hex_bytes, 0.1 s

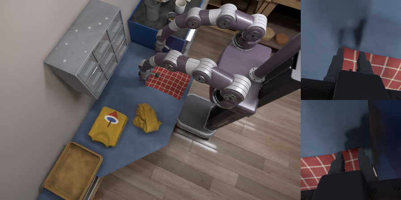R 76 1156 793, 0 100 0, 42 0 91, 30. L -36 1158 558, 0 100 0, 41 0 91, 30. Base. Camera 1957, 0 94 33, 100 0 0

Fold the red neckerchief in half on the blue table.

7FA80081A800800800AE57FB80781A800800800AE4800800800
